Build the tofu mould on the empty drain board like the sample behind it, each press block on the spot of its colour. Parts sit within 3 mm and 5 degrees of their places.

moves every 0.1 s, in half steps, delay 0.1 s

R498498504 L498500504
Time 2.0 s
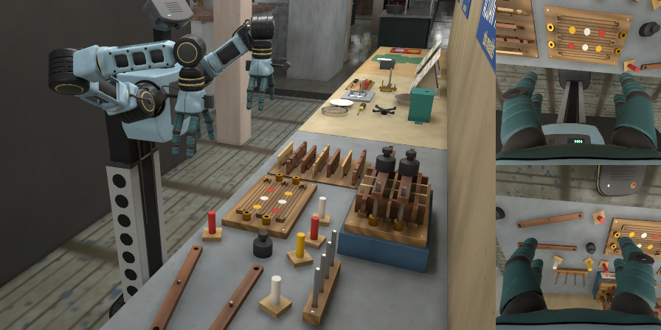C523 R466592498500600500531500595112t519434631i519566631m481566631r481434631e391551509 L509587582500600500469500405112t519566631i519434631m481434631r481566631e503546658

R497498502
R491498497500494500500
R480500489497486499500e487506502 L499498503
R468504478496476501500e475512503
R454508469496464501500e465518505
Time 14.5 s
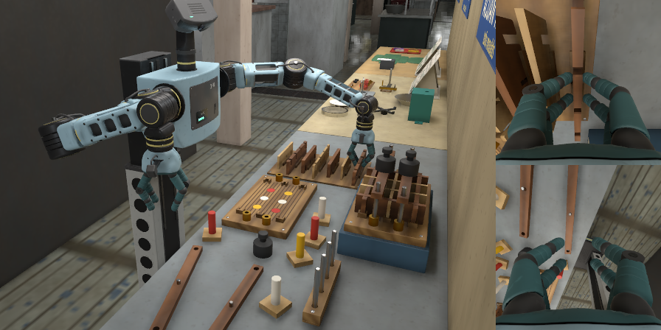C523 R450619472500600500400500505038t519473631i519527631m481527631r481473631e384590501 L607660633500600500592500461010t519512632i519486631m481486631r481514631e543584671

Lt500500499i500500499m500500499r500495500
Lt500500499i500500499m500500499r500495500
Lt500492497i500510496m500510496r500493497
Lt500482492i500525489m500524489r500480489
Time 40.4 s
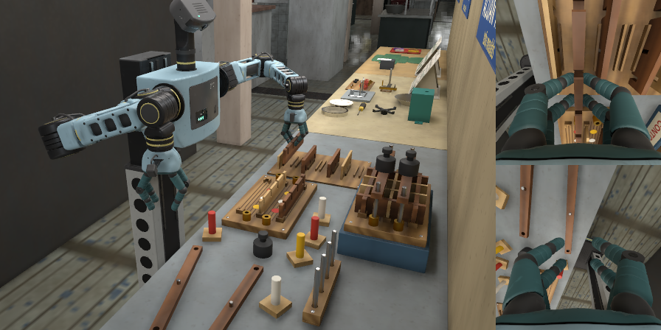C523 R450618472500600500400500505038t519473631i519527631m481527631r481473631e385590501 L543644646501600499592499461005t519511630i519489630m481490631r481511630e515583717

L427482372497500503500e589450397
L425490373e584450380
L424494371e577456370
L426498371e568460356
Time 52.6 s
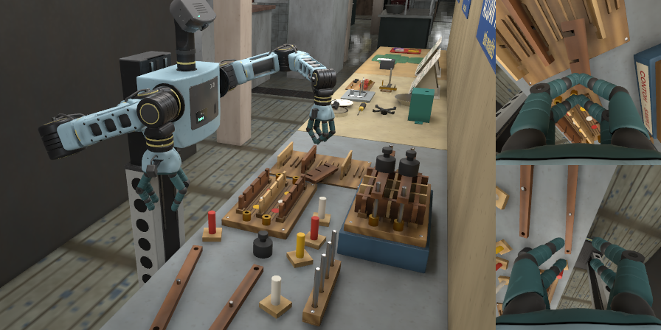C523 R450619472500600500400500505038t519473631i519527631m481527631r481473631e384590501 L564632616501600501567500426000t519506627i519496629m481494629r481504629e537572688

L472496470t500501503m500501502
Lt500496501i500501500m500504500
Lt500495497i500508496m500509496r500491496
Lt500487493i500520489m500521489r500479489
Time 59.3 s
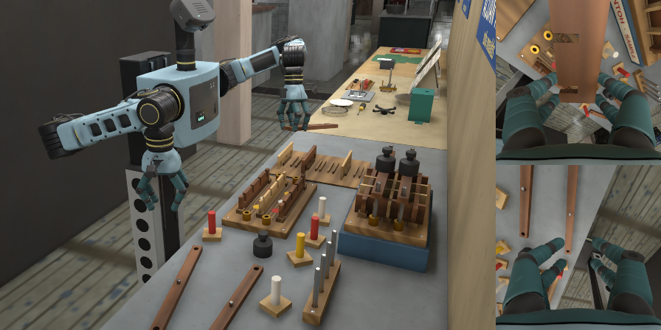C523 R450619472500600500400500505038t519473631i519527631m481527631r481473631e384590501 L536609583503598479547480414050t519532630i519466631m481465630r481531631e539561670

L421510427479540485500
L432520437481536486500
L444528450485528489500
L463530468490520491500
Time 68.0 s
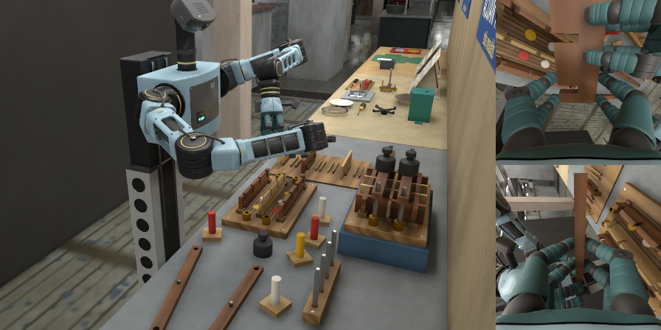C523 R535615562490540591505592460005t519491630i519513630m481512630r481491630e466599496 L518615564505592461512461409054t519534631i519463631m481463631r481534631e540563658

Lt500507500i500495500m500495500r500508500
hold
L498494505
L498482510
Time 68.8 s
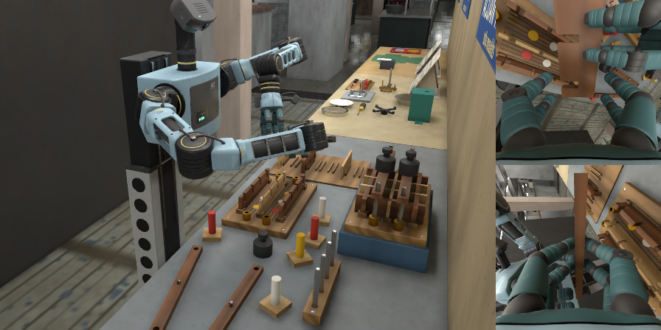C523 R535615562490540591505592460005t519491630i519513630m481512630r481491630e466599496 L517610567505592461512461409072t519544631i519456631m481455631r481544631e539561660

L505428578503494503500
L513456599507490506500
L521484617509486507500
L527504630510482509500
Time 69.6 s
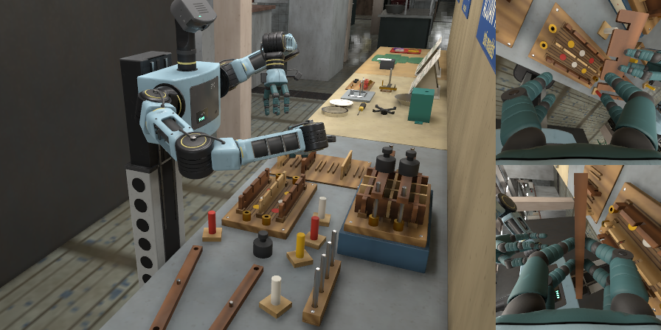C523 R535615562490540591505592460005t519491630i519513630m481512630r481491630e466599496 L523600598504594467525468409072t519544631i519456631m481455631r481544631e534563689

L531526641514478507500
L529526642514478507500
L531524641514478507500
L531524641516480506500
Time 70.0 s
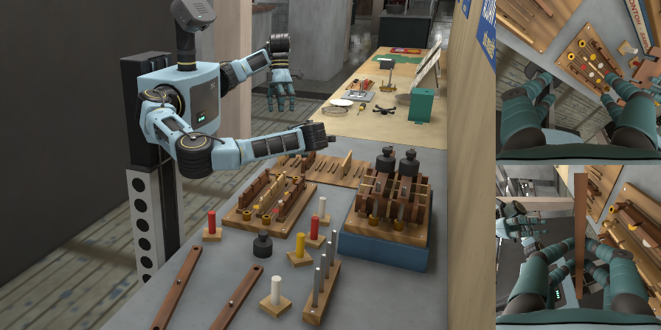C523 R535615562490540591505592460005t519491630i519513630m481512630r481491630e466599496 L528604620503596474537474411072t519544631i519456631m481455631r481544631e524572708

L530526639516478506500
L529526640516478506500
L529526642516478506500
L529526642515478505500
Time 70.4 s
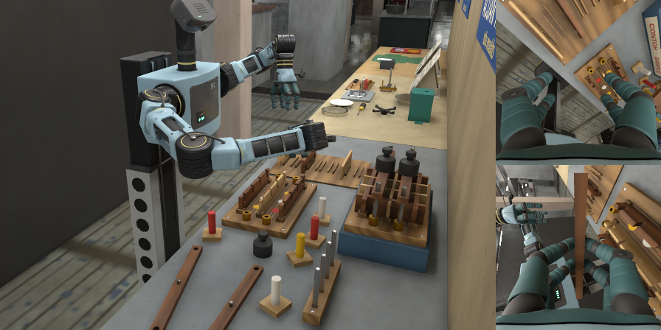C523 R535615562490540591505592460005t519491630i519513630m481512630r481491630e466599496 L533607639503598480546481413072t519544631i519456631m481455631r481544631e510581721

Ri500465477r500531479 L531524641515478505500
L531524641515478505500e426540525
L531524641515478505500
L529526642515478505500
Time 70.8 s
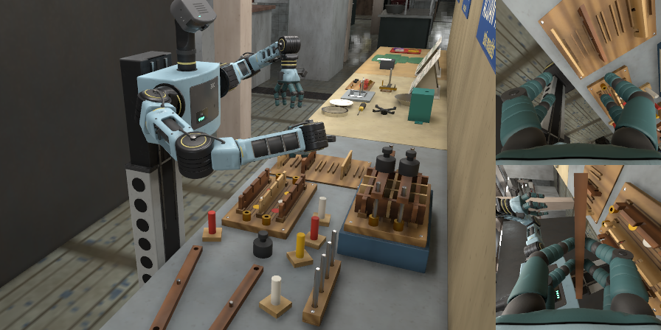C523 R535614562490540591505592460005t519491630i519513630m481512630r481491630e466599496 L539612664501599487558489419072t519544631i519456631m481455631r481544631e496588727

L528526638514478503500e436504514
L527524632514480503500e442480511
L525520620513482501500e448466511
L521516602513484501500e462466507
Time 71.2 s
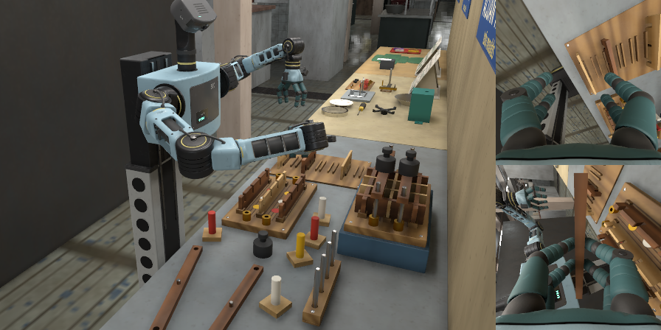C523 R535615562490540591505592460005t519491630i519513630m481512630r481491630e466599496 L544616686500600493567495426072t519544631i519456631m481455631r481544631e486591729

L516512580511488500500e473472503
Re500496500 L511508556508490499500e483476501
L507506536506494500500e487480501
Le496492502
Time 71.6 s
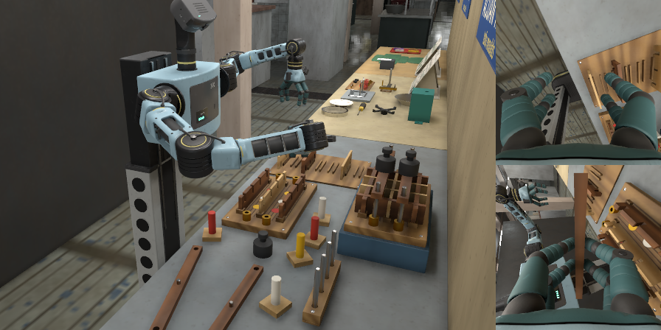C523 R535615562490540591505592460005t519491630i519513630m481512630r481491630e466599496 L547618700500600498572499431072t519544631i519456631m481455631r481544631e480586730

hold
hold
hold
hold
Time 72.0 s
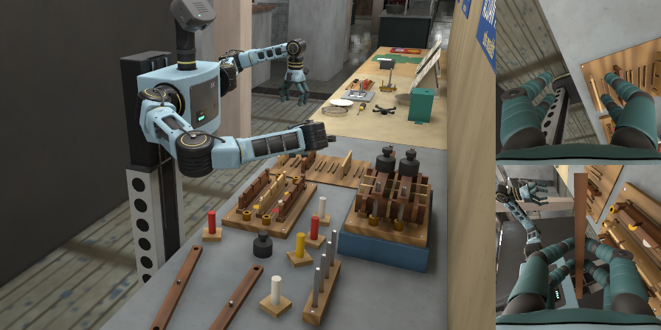C523 R535615562490540591505592460005t519491630i519513630m481512630r481491630e466598496 L548619703500600500573500432072t519544631i519456631m481455631r481544631e480585730

hold
hold
L497496497
hold
hold
L497498497
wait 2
R495500498496500502500
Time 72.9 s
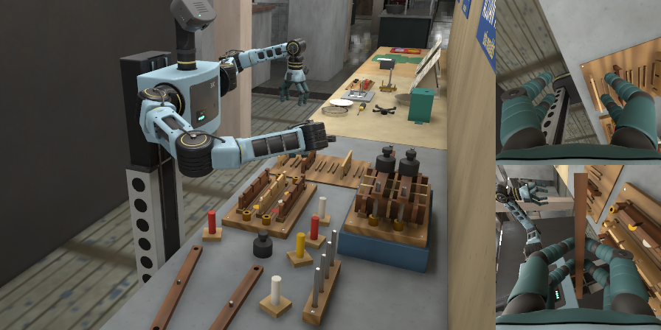C523 R535615562490540591505592460005t519491630i519513630m481512630r481491630e466598496 L548618702500600500573500432072t519544631i519456631m481455631r481544631e480585730

R491502495491502504500
R483506490481504506500r500531480
R475510487471506508500
R469512483463508509500
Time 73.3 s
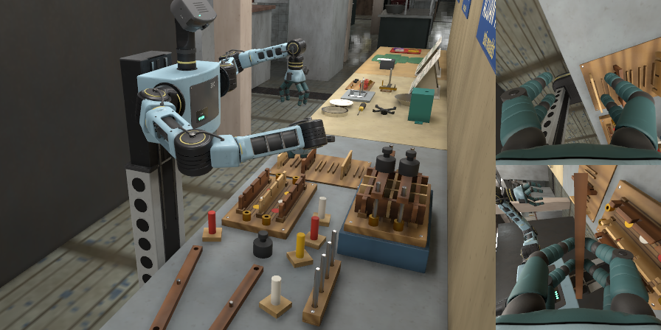C523 R534615561490545589502589455005t519491630i519513630m481512630r481491630e465597495 L548618702500600500573500432072t519544631i519456631m481455631r481544631e480585730

R464514482456510510500
R464516481455512511500
R462518481452512509500
R463518479452514509500
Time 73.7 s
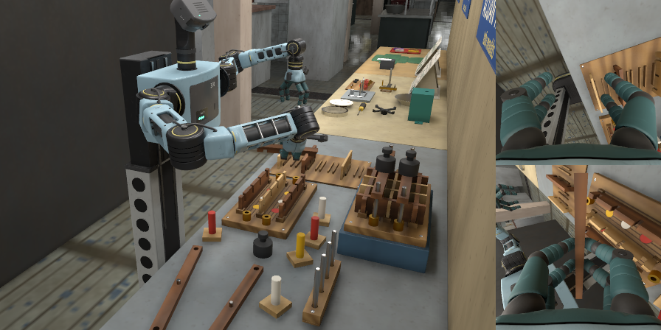C523 R529618558492564576494576436005t519491630i519513630m481512630r481491630e462592492 L548618702500600500573500432072t519544631i519456631m481455631r481544631e480585730

R463518479451514508500
R463518479451516508500
R464518481451516508500
R462518481452518505500
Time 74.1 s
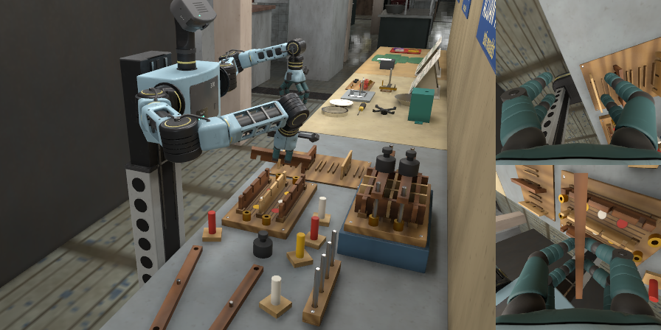C523 R523622555494582557485556419005t519491630i519513630m481512630r481491630e458587490 L548618702500600500573500432072t519544631i519456631m481455631r481544631e480585730

R462518481452518505500
R462518481451518503500
R462518481453520502500
R464520481454520500500
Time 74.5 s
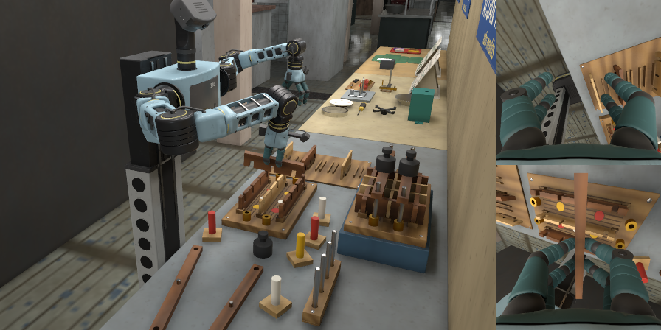C523 R518625551496594534475533409005t519491630i519513630m481512630r481491630e457582490 L548618702500600500573500432072t519544631i519456631m481455631r481544631e480585730

R464524481454520500500
R467530484458518498500
R470538486464514498500
R476548490473510498500
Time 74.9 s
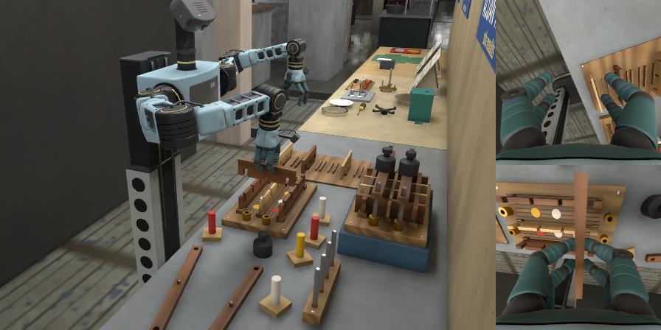C523 R513630548499599511465510407005t519491630i519513630m481512630r481491630e457579490 L548618702500600500573500432072t519544631i519456631m481455631r481544631e480585730

R482554493480508500500
R489550494
R492540497
hold
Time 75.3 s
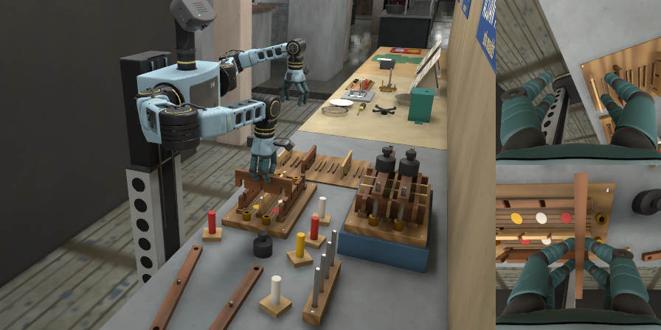C523 R511638547500600501461500408005t519491630i519513630m481512630r481491630e458580491 L548618702500600500573500432072t519544631i519456631m481455631r481544631e480585730

hold
R498504501
Rt500524486r500530481
hold
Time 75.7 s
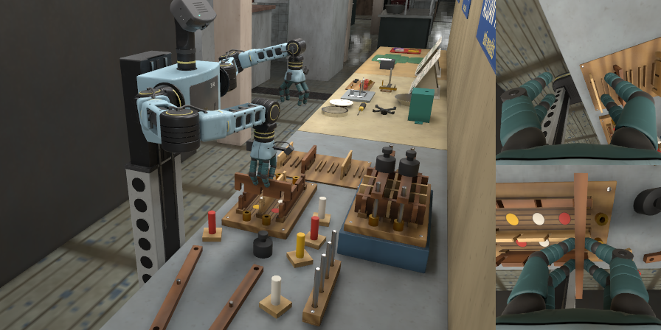C523 R510640547500600500461500408005t519491630i519513630m481512630r481491630e458581491 L548618702500600500573500432072t519544631i519456631m481455631r481544631e480585730

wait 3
R497498497
R496498495
hold
hold
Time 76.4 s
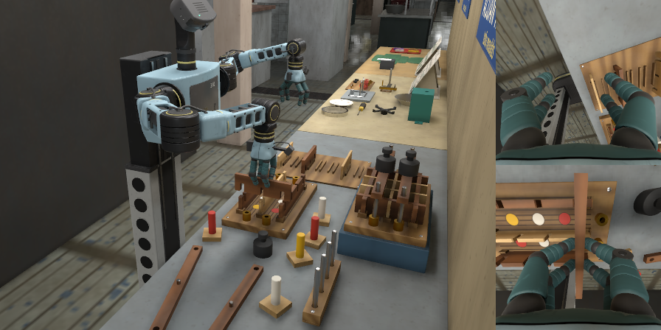C523 R510640547500600500461500408005t519491630i519513630m481512630r481491630e458582491 L548618702500600500573500432072t519544631i519456631m481455631r481544631e480585730

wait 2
R499500498499498498500
R500502500499496498500
R501504502497496497500
R501506502
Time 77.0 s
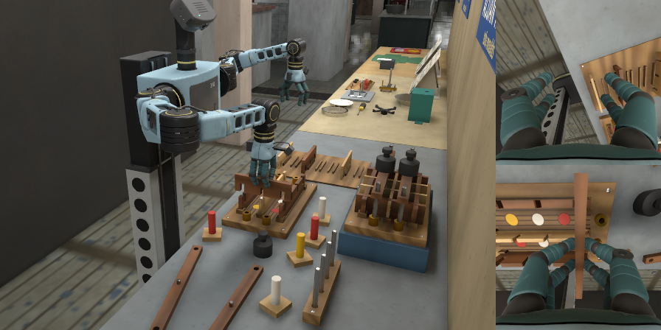C523 R511640546500600500462500408005t519491630i519513630m481512630r481491630e458582490 L548618702500600500573500432072t519544631i519456631m481455631r481544631e480585730

R498506501
R497506499
R497508499
R497510499
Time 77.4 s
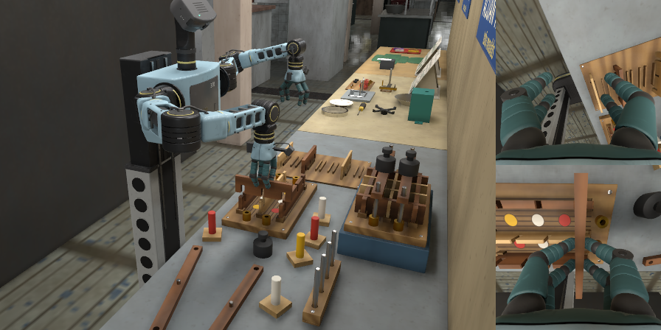C523 R511641547501600499463499407005t519491630i519513630m481512630r481491630e459582491 L548618702500600500573500432072t519544631i519456631m481455631r481544631e480585730

R497512499
R497512499
R497512499
R497512499
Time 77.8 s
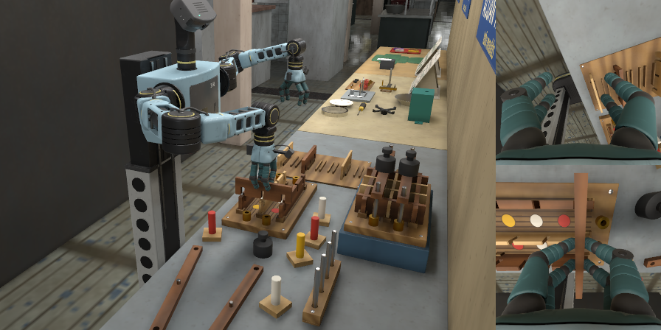C523 R511643547501600499463499407005t519491630i519513630m481512630r481491630e459583491 L548618702500600500573500432072t519544631i519456631m481455631r481544631e480585730

R497512499
R497514499
R497514499
R497514499
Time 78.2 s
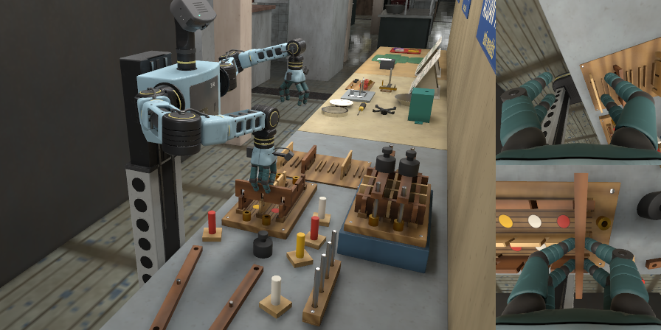C523 R511645547501600499463499407005t519491630i519513630m481512630r481491630e459584491 L548618702500600500573500432072t519544631i519456631m481455631r481544631e480585730

R497514499
R497514499
R497512499
R497512499
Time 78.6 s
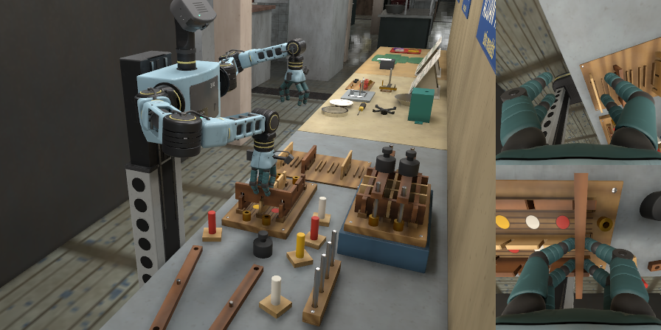C523 R511648547501600499463499407005t519491630i519513630m481512630r481491630e459585491 L548618702500600500573500432072t519544631i519456631m481455631r481544631e480585730

R497512499
R497514499
R497514499
R497514499
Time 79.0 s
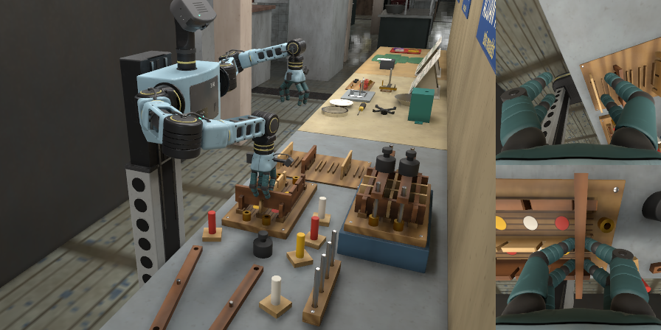C523 R511650547501600499463499407005t519491630i519513630m481512630r481490630e459586491 L548618702500600500573500432072t519544631i519456631m481455631r481544631e480585730

R497518499
R498516496
R497514499e502500499
R497514499e503500501
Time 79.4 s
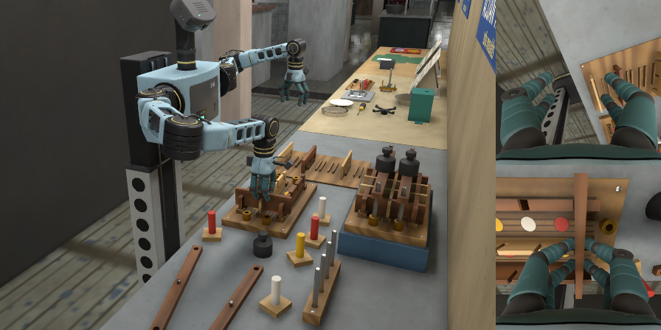C523 R511653547501600499463499407005t519491630i519513630m481512630r481490630e459587491 L548618702500600500573500432072t519544631i519456631m481455631r481544631e480585730

R497514499e503500501
R497512499
R497512499
R497512499
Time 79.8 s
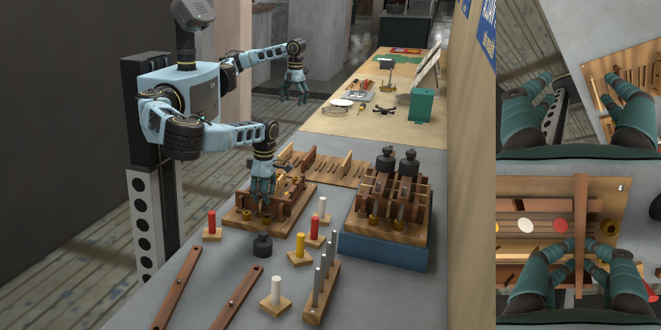C523 R511655547501600499463499407005t519491630i519513630m481512630r481490630e460587491 L548618702500600500573500432072t519544631i519456631m481455631r481544631e480586730

R497512499
hold
hold
hold
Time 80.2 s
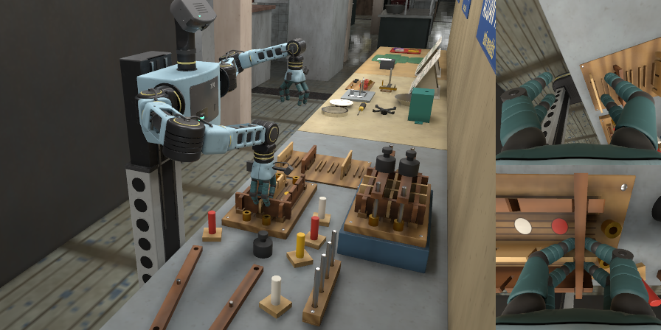C523 R511657547501600499463499407005t519491630i519513630m481512630r481490630e460587491 L548618702500600500573500432072t519544631i519456631m481455631r481544631e480586730

hold
hold
Rt500519490i500472484m500474486r500523488 L504502490t500493500i500506500m500507500r500494500e504484498
R497498499t500507497i500490496m500490496r500508497 L514506477500496500500t500487500i500512500m500513500r500488500e517482499
R497486499t500499500i500501500m500501500r500499500 L532516452500492500500t500487500i500512500m500513500r500488500e545484494
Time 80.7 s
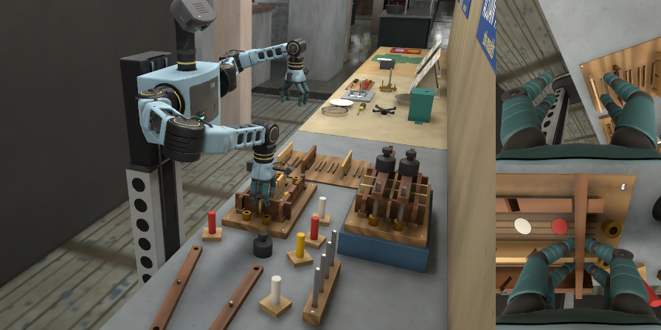C523 R511657547501600499463499407005t519491630i519513630m481512630r481490630e460588491 L548619702500600500573500432066t519541631i519458631m481458631r481542631e480585730

R497470499t500497500i500503500m500503500r500497500 L550522429500488500500t500488500i500512500m500512500r500488500
R496436495t500495500i500505500m500505500r500495500 L563532408500486500500t500488500i500512500m500512500r500488500
R494404492500502500500t500489500i500510500m500510500r500490500 L575536395499484498500t500493500m500508500r500492500
R486380482500508500500t500490500i500507500m500508500 L578538387499484498500t500494499i500511498m500511498r500489498
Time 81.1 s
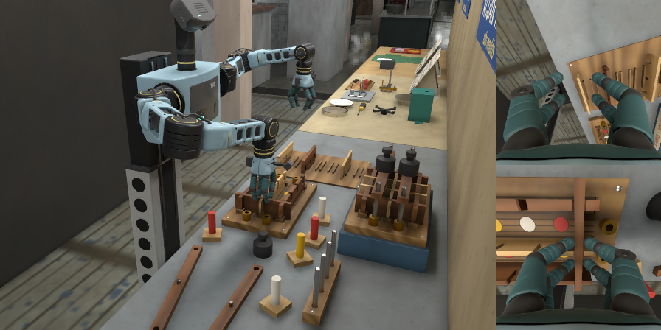C523 R511651546501600499463499407014t519486631i519517631m481516631r481486631e459586491 L557622691499600500578501437036t519525631i519473631m481473631r481527631e490583729

R475366471500514500500i500503500m500504500 L581538383499482498500t500497500i500505500m500504500r500496500
R460366456503522501500t500498500 L580538381499482498500t500493498i500511497m500510497r500489497
R448372439503528501500 L582540381501482497500t500485495i500522491m500521492r500478492
R432388422501536502500 L582540381501482497500t500497500i500505499m500505500r500495499
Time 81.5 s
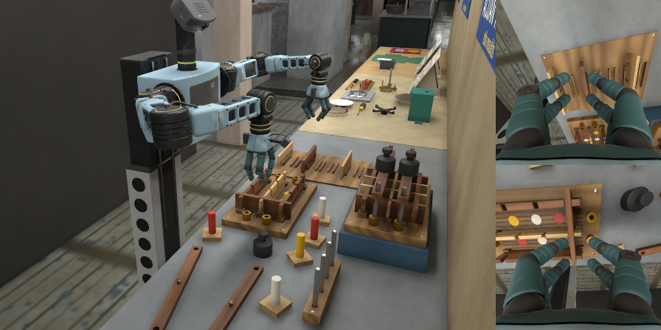C523 R507631542502600499455500410028t519478631i519522631m481522631r481478631e453579489 L570629673499600500583501444019t519518630i519483630m481482629r481518630e509585722

R423406409501544502500 L582540381501482497500t500506503i500492503m500493503r500507503e603520411
R414428399501548502500 L580542381498482496500e594518404
R409446393501552502500 L579544384498482496500e584516400
R406462390501552502500 L576552392498484496500
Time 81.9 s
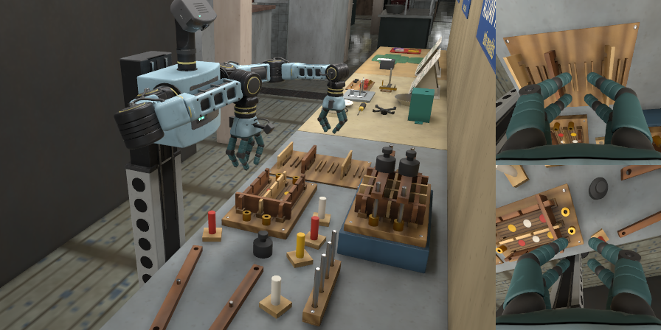C523 R496616528502600500436501423027t519478631i519522631m481522631r481478631e436577485 L583636655499600500588501453023t519520631i519481631m481481630r481519631e526589708

R406476390501554502500 L568560404501486497500
R406486390499554503500 L552566428501488497500r500501500
R406494390499554503500 L533568454
R406498390499554503500 L517556478
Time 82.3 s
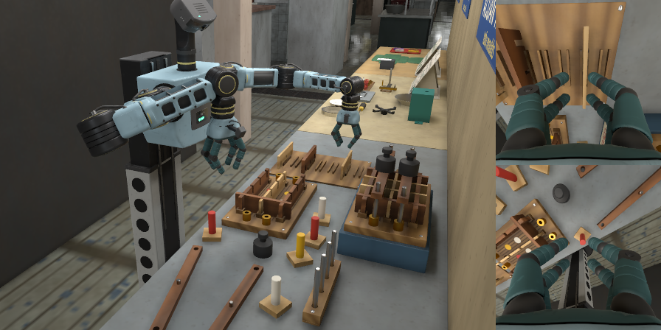C523 R482612510502600500417502444027t519478631i519522631m481522631r481478631e414581486 L594645640499600501592501460026t519521632i519479631m481479631r481521631e536592692

R405500393499554503500e406538540 L508542492
R404500391499554503500e419538541
R406502390501554502500e424526541 L500512500
R409506393501554502500e433508541 L498504501499500498500
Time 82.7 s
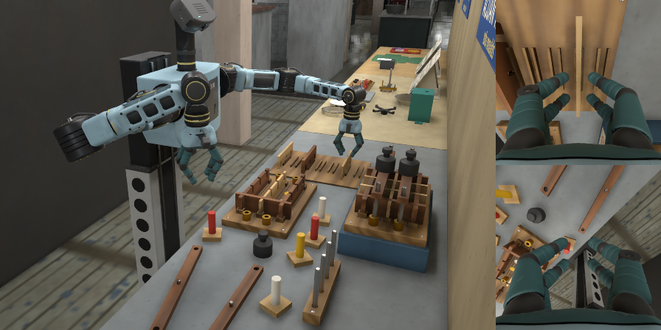C523 R467612493502600500404501471027t519478631i519522631m481522631r481478631e398588492 L595652638500600501592501461026t519521632i519479631m481479631r481521631e538595689

R413512398499550503500e437492542
R422518413499544503500e445478539
R436526430497536503500e455470537 Le500498500
R456528451496524502500e467468529
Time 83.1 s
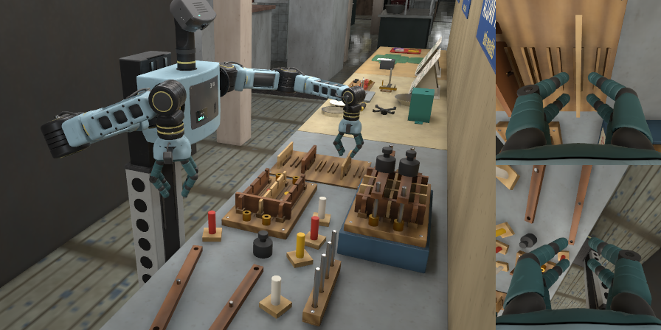C523 R455614477501600501400501496027t519478631i519522631m481522631r481478631e387588498 L595652638500600500592500461026t519521632i519479631m481479631r481521631e538595689

R472526470496514502500
R486518487
R494510496
hold
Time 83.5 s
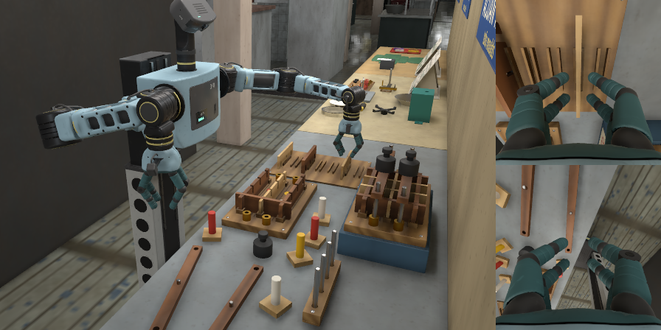C523 R450618472500600500400500505027t519478631i519522631m481522631r481478631e383584502 L595652638500600500592500461026t519521632i519479631m481479631r481521631e538595689

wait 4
L501498502
R500498504 L502500504
hold
hold
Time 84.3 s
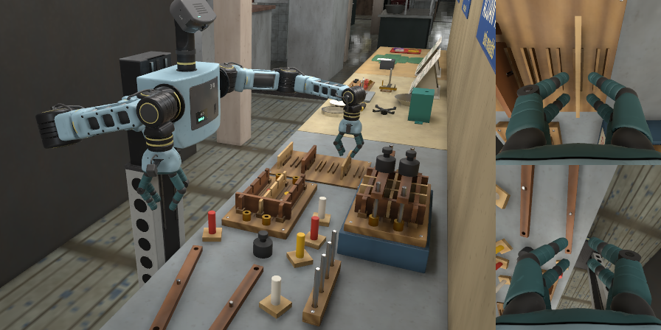C523 R450618472500600500400500505027t519478631i519522631m481522631r481478631e382584502 L595652638500600500592500461026t519521632i519479631m481479631r481521631e538595689

hold
hold
L499508503
L499518503
L499532503
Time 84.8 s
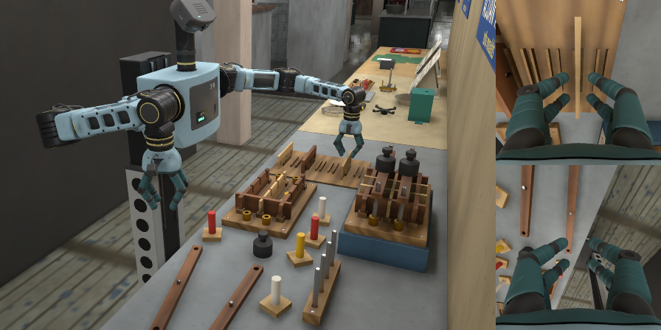C523 R450618473500600500400500505027t519478631i519522631m481522631r481478631e383584502 L595653638500600500592500461026t519521632i519479631m481479631r481521631e538595689

L499542503
L499540503
L499532503
hold
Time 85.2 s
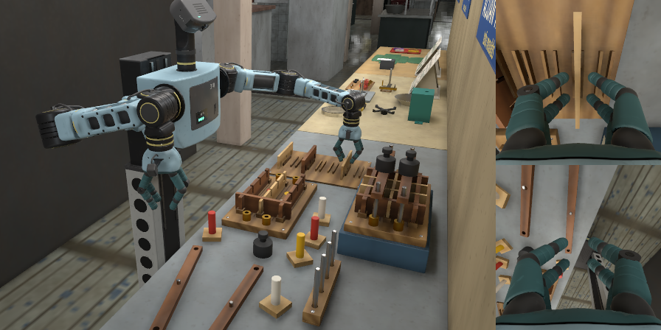C523 R450618473500600500400500505027t519478631i519522631m481522631r481478631e383584502 L596659638500600500592500461026t519521632i519479631m481479631r481521631e538597688

hold
hold
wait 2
Lt500494500i500506500m500505500r500494500
hold
